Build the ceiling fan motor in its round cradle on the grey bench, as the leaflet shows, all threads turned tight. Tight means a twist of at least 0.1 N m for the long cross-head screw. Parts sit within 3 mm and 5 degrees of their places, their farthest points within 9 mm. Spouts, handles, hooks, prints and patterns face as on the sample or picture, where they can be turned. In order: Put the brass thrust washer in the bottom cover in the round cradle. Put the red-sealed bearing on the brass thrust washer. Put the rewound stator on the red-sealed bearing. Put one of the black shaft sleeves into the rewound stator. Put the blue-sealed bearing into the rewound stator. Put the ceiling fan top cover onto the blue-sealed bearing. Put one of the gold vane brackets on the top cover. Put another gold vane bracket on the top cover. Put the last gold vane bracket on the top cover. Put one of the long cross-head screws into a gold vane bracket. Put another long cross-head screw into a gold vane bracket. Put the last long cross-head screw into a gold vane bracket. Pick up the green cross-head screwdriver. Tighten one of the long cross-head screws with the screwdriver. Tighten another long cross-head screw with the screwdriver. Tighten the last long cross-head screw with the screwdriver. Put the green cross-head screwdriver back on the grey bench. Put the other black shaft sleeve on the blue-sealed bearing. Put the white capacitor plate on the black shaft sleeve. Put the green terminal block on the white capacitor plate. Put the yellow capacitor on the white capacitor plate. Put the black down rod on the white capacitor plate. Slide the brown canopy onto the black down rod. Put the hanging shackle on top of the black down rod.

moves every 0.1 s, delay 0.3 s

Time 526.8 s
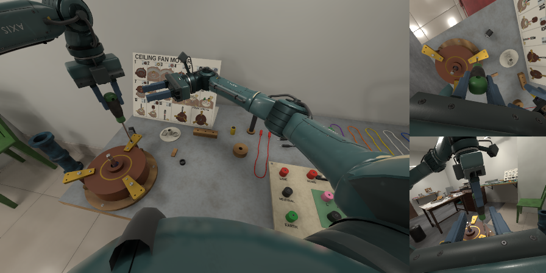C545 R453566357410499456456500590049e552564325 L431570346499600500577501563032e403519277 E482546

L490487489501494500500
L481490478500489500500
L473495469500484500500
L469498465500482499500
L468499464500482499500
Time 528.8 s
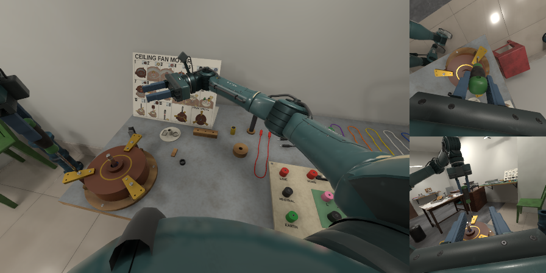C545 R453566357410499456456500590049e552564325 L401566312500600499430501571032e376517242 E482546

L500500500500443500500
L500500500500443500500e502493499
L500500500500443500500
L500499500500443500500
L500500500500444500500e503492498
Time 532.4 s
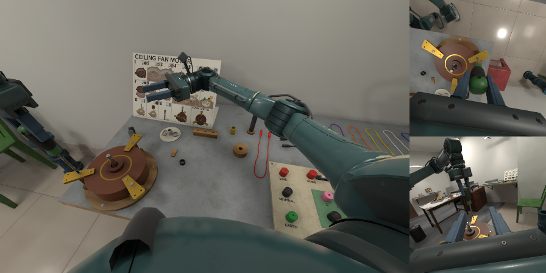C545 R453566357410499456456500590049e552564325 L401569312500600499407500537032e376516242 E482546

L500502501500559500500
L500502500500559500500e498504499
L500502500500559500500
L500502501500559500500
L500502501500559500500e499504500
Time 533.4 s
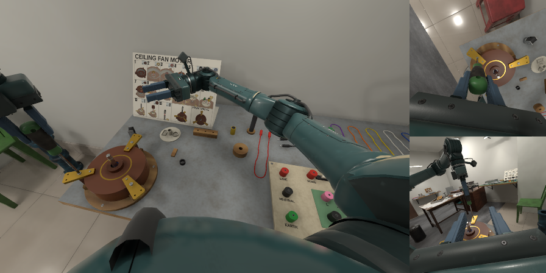C545 R453566357410499456456500590049e552564325 L401569312500600499580500560032e375521243 E482546

L500501500501514500500
hold
hold
L500499501500475500500
L499497501500450500500
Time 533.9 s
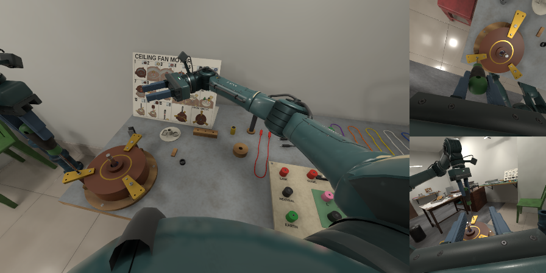C545 R453565357410499456456500590049e552564325 L401569312500600499600500491032e374522243 E482546

L499497501501439500500e501493499
L499498500501439500500
L500500500500438500500
L500501500500438499500
L499500500500438500500e502493499
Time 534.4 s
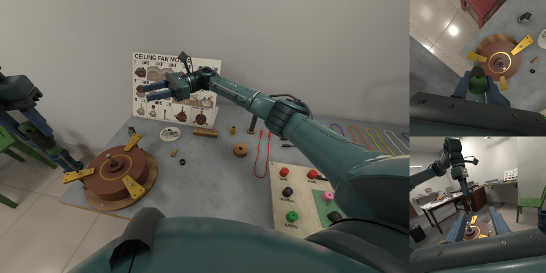C545 R453566357410499456456500590049e552564325 L401569312500600500583500555032e375520243 E482546

L499499499500438500500
L500499500501438500500
L500500500501438500500
L499500499500438500500e502492498
L500499499500439500500
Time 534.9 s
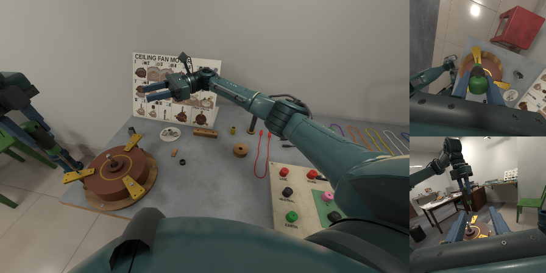C545 R453566357410499456456500590049e552564325 L401568312500600499498501600032e375518243 E482546

L500499499500439500500
L500500499500439500500
L500500500501438500500e501495498
L501500500501438500500
L501500499500438500500e502493498
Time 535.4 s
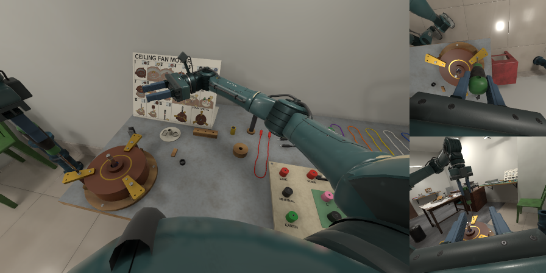C545 R453566357410499456456500590049e552564325 L401568312500600499405500532032e376515242 E482546

L501500499500438499500
L501499500500438499500e503491499
L500500500500438500500
L500500500500438500500
L501501500500439500500
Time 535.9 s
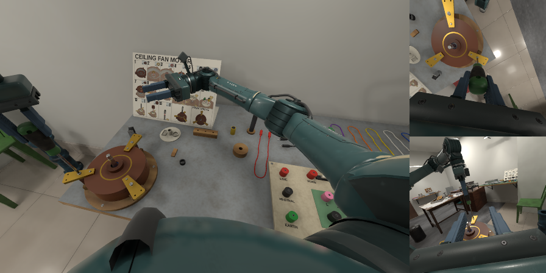C545 R453566357410499456456500590049e552564325 L401568312500600500423500437032e377513241 E482546

L501502500500438500500e505491500
L501502501500447500500
L500502501500487500500
L499503500500533500500
L499503500500557500500
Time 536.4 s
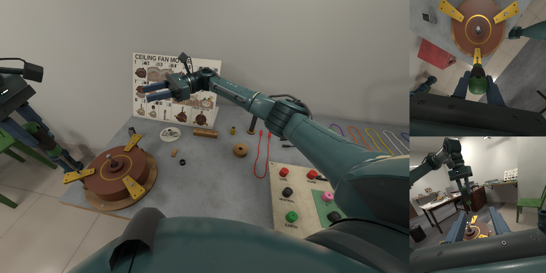C545 R453566357410499456456500590049e552565325 L401569312500600499523499403032e378509241 E482546

L499503500500562500500e496508499
L499503500500562500500
L498503500500563500500
L498503500500563500500e496507499
L499503500500563500500
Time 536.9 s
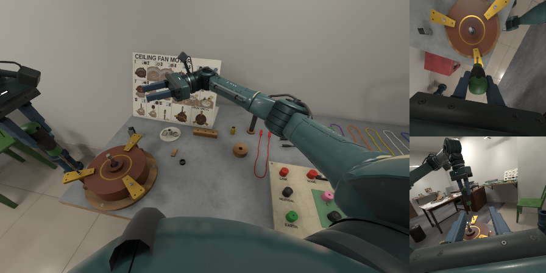C545 R453565357410499456456500590049e552564325 L401569312500600499479499402032e378510241 E482546

L499503500500563500500
L499503501500563500500
L499503501500563500500e498506500
L499503501500563500500
L499503501500563500500
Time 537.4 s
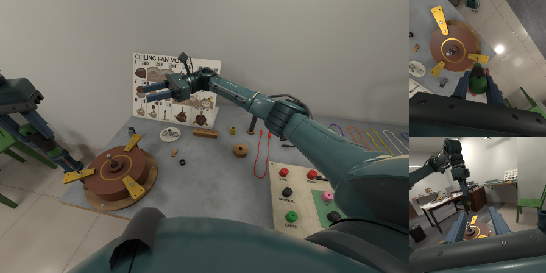C545 R453566357410499456456500590049e552565325 L401569312500600499403500476032e376514242 E482546

L499503501500563500500e498506500
L499503501500563500500
L500503501500562500500
L500503501500562500500
L500503501500563500500e498505499
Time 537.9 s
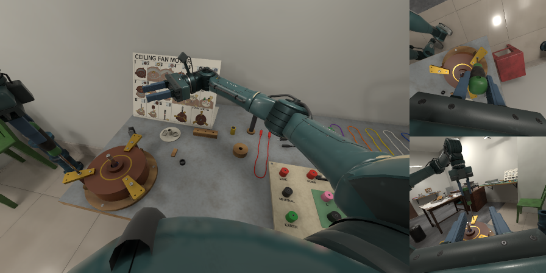C545 R453566357410499456456500590049e552565325 L401569312500600499437500577032e375517242 E482546

L500503500500563500500
L500503500500563500500
L500503500500563500500e498506499
L500503500500563500500
L500502500500563500500
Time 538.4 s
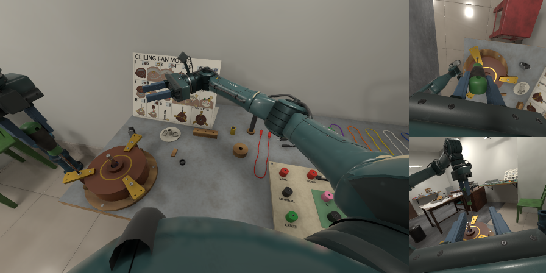C545 R453566357410499456456500590049e552564325 L401569312500600499542501591032e375520243 E482546

L500501500500559500500e499503499
L499501500500538500500
hold
hold
hold
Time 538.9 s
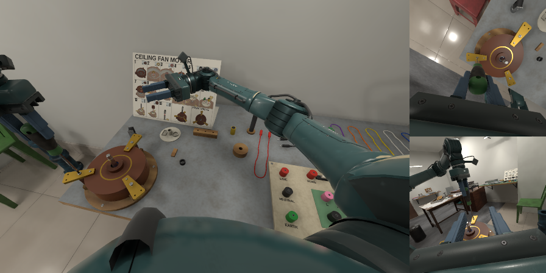C545 R453566357410499456456500590049e552564325 L401569312500600499600500504032e374522243 E482546

L500499501501476500500
L499497501501451500500
L499497501501439500500e501494499
L499498501501438500500
L500500500500438500500
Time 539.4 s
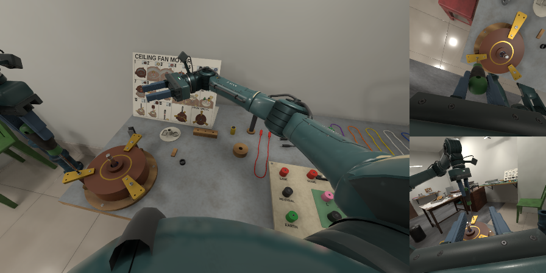C545 R453565357410499456456500590049e552564325 L401569312500600499600500503032e374522243 E482546

L500500500500438499500e501494498
L499500500500439499500
L499499499500439500500
L500500499500438500500
L500500499500438500500e502493498
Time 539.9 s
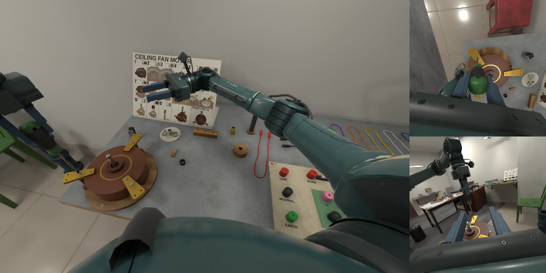C545 R453566357410499456456500590049e552564325 L401569312500600499541500591032e375520243 E482546

L500500499500438500500
L500499500501438500500
L500499500501439500500
L500500499500439500500e502493499
L500500499500438500500
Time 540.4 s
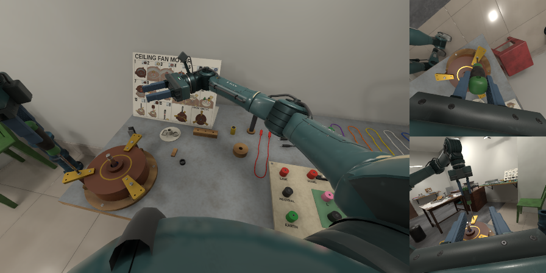C545 R453565357410499456456500590049e552564325 L401568312500600499436501577032e376516242 E482546

L501500499500438500500
L501500499500438500500e502493499
L500500500500438500500
L501499500501438500500
L501500500501438500500e503492498
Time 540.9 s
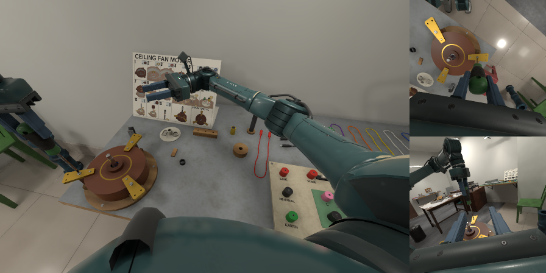C545 R453565357410499456456500590049e552564325 L401569312500600500403500476032e376514241 E482546

L500500500500438499500
L500501500500438499500
L500502501500439500500e504491500
L501503501500447500500
L500502501500488500500
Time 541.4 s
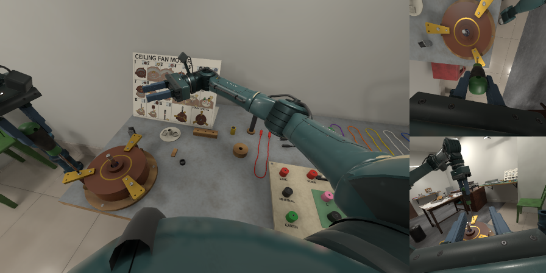C545 R453566357410499456456500590049e552564325 L401569312500600500479500402032e378510241 E482546

L500503500500532500500
L499503500500557500500
L499503499500563500500e496508499
L499503500500563500500
L499503500500563500500
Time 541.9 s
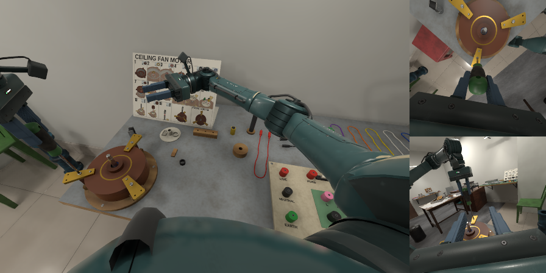C545 R453566357410499456456500590049e552565325 L401569312500600499523499403032e378509241 E482546

L498503500500564500500
L498503500500563500500e497507499
L499503500500563500500
L499503501500563500500
L499503501500563500500e497507500
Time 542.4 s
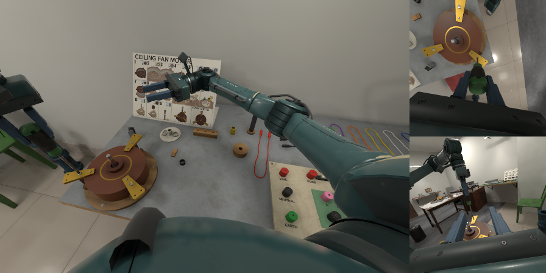C545 R453566357410499456456500590049e552565325 L401569312500600499423499436032e377513242 E482546

L499503501500564500500
L499503501501563500500
L499503501500563500500e498506500
L500503501500563500500
L500503501500563500500
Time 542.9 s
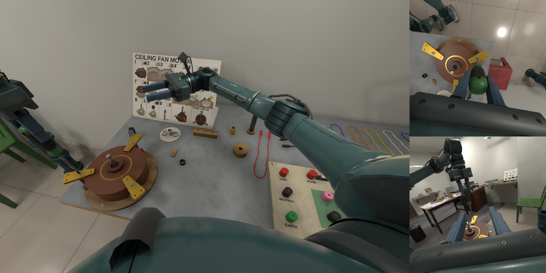C545 R453566357410499456456500590049e552565325 L401570312500600499409500542032e376516242 E482546

L500503501500563500500e498506499
L500503501500563500500
L500503500500563500500
L500503500500563500500e498505499
L500503500500564500500
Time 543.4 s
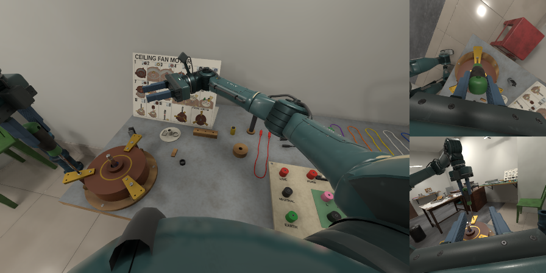C545 R453566357410499456456500590049e552565325 L401569312500600499498501600032e375519243 E482546

L500503500500564500500
L500502500500563500500
L500501500500559500500e499503499
L500501500501539500500
L500501500501516500500
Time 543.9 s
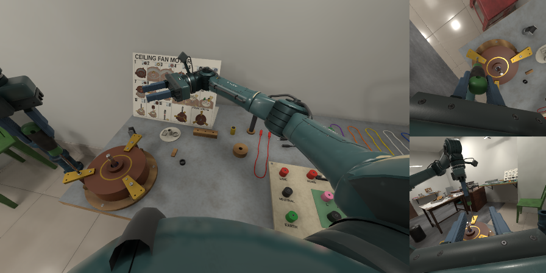C545 R453566357410499456456500590049e552564325 L401569312500600499589500545032e375521243 E482546

hold
hold
L499499501500475500500
L499497501501450500500
L499497501501439500500e501494498
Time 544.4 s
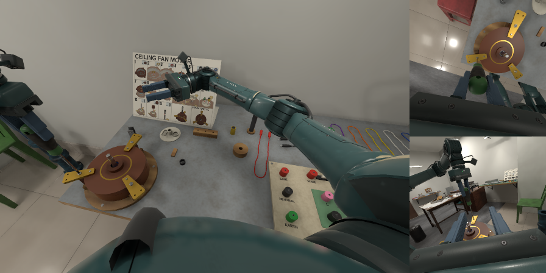C545 R453565357410499456456500590049e552564325 L401569312500600499600500491032e374522243 E482546

L499498500501439500500
L500499500500438500500
L500500500500438500500e501494499
L499500500500439500500
L499500500501438500500
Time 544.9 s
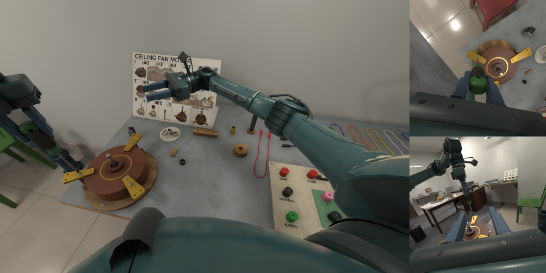C545 R453565357410499456456500590049e552564325 L401568312500600500577500564032e375520243 E482546

L500500500501438499500e501495498
L500500499501439499500
L500499499500438500500
L500500499500438500500e502494499
L500500500500438500500
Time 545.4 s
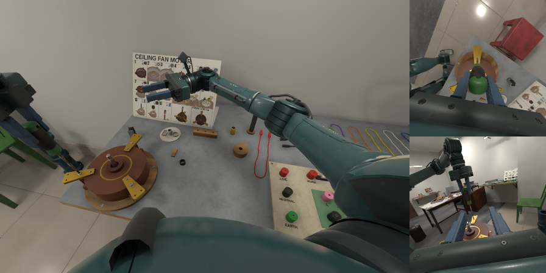C545 R453566357410499456456500590049e552564325 L401569312500600500476500597032e375518242 E482546

L500500499500438500500
L500499499500438500500e502492498
L500499499501438500500
L501499500501439500500
L501500500500438499500
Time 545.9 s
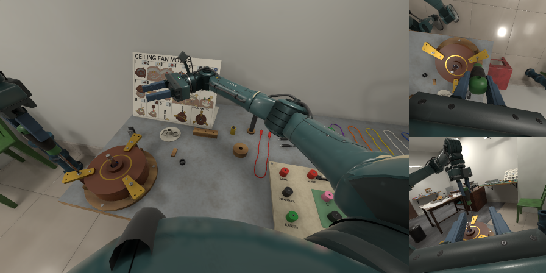C545 R453565357410499456456500590049e552564325 L401569312500600499402500520032e376515242 E482546

L500500500500438499500e503492500
L500500500500438500500
L501500500500439500500
L501501500500438500500
L501502500500438500500e505491500
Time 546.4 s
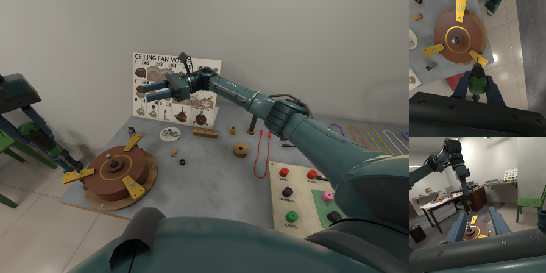C545 R453566357410499456456500590049e552564325 L401569312501600500439500421032e377512241 E482546

L500503500500447500500
L500502501500488500500
L499503500500533500500
L499503500500557500500
L499503500500562500500e496507499
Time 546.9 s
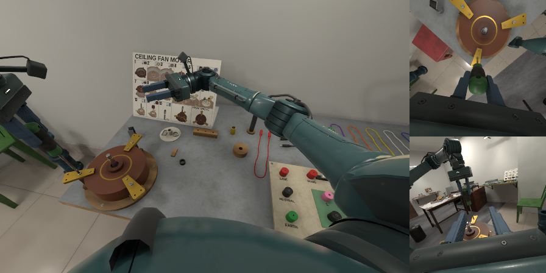C545 R453566357410499456456500590049e552564325 L401569312500600500541499409032e379508241 E482546

L499503500500563500500
L499503500500563500500
L499503500501563500500
L499503500501563500500e497507499
L499503501500563500500
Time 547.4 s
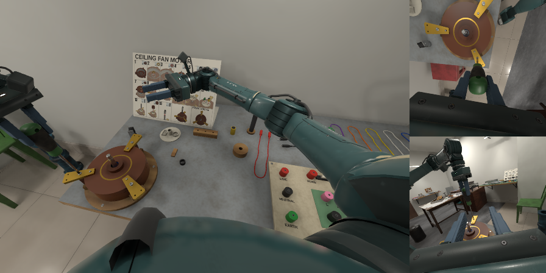C545 R453566357410499456456500590049e552564325 L401570312500600499458499409032e377511241 E482546

L499503501500562500500
L499503501500563500500e497507500
L499503501501563500500
L499503501500563500500
L500503501500563500500e498506500
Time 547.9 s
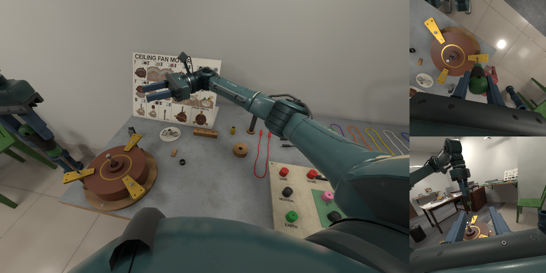C545 R453566357410499456456500590049e552564325 L401569312500600499400500510032e376515242 E482546

L500503501500563500500
L500503501500563500500
L500503501500563500500e498506500
L500503501500563500500
L500503501500563500500
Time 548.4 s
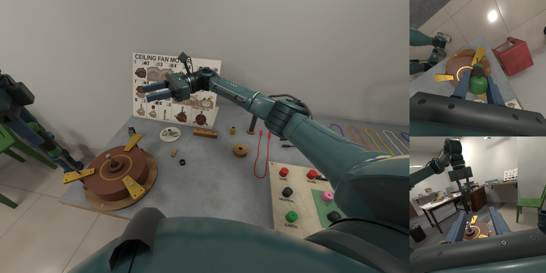C545 R453566357410499456456500590049e552565325 L401570312500600499465501594032e375518243 E482546

L500503500500562500500e498506499
L500503500500563500500
L500502500500563500500
L500502500500563500500e499504500
L500501500500559500500
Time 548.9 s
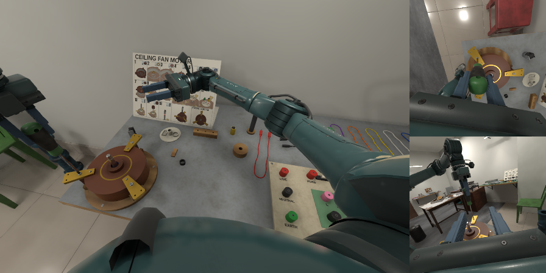C545 R453566357410499456456500590049e552565325 L401570312500600499561501580032e375520243 E482546

L500501500500538500500
L500501500500515500500
hold
hold
L499499500501475500500
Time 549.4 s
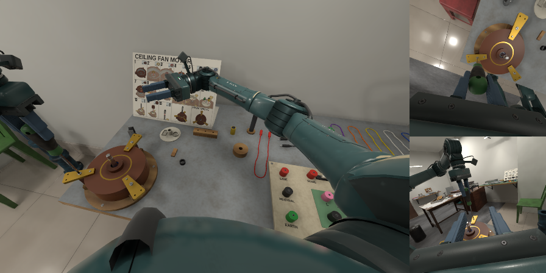C545 R453566357410499456456500590049e552564325 L401570312500600499600500493032e374522243 E482546

L499497501501450500500e501494498
L499497501501439499500
L500498501500439500500
L499500500500439500500e501494499
L499500500500438500500
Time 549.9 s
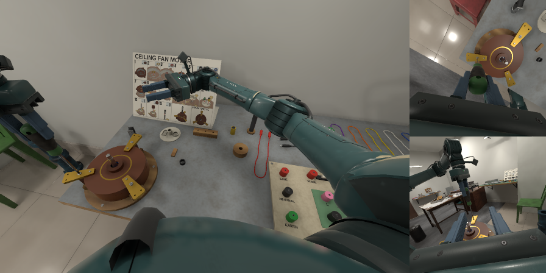C545 R453566357410499456456500590049e552564325 L401569312500600500597500525032e375521243 E482546

L500499500501438500500
L500500499500439500500
L499500499500438499500e501494498
L499500500500438499500
L500499500501438500500
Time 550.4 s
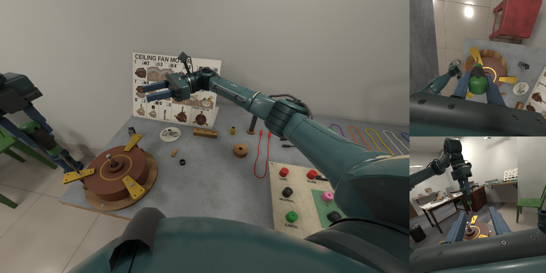C545 R453566357410499456456500590049e552564325 L401569312500600500520500598032e375519243 E482546

L500500499500438500500e502494498
L500500499500438500500
L500499499500438500500
L500499499500439500500e502493499
L501500499500438500500
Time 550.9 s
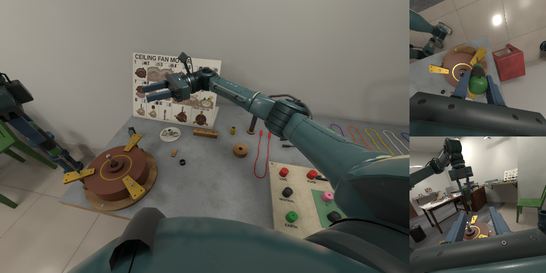C545 R453566357410499456456500590049e552565325 L400569312500600500421500561032e376516242 E482546

L501500500500438500500
L501500500500438500500e502493498
L500500500500438500500
L501500500500438500500
L501500500500438500500e504491499
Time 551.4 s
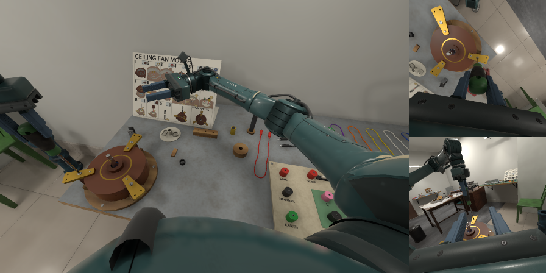C545 R453566357410499456456500590049e552564325 L401569312500600499411500455032e377513241 E482546

L501501500500438500500
L500501500501439500500
L500502500501446500500
L500503501500487500500
L499504501500533500500e499503501
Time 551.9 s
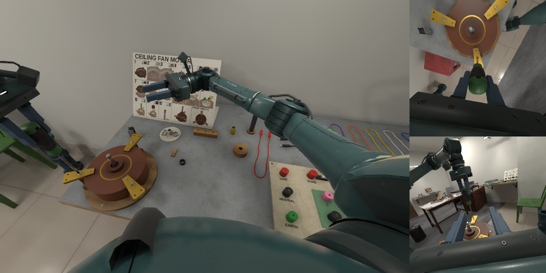C545 R453566357410499456456500590049e552564325 L401569312500600499501499400032e378509241 E482546

L499504500500557500500
L499503500500563500500
L499503500500563500500
L499503500500563500500e496508500
L499503500500563500500
